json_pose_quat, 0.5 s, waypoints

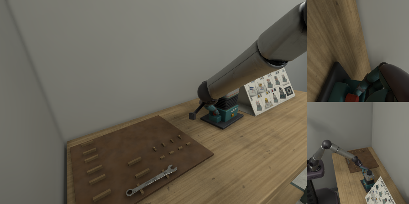R 608 -316 67, -12 -68 -72, 99 -17 -1, 6, tips 16 32 125, 16 62 125, 7 45 63, -10 43 56, -22 42 51. Base. Camera 178 225 417, 82 -41 -40, -48 -87 -9
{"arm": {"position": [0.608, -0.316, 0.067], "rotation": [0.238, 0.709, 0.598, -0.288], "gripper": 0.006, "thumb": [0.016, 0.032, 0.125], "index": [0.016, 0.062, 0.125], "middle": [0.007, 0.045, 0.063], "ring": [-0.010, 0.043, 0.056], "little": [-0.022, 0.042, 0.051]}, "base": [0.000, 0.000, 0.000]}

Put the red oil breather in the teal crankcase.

{"arm": {"gripper": 0.012, "thumb": [0.016, 0.028, 0.125], "index": [0.016, 0.067, 0.126], "ring": [-0.010, 0.044, 0.056], "little": [-0.021, 0.042, 0.051]}}
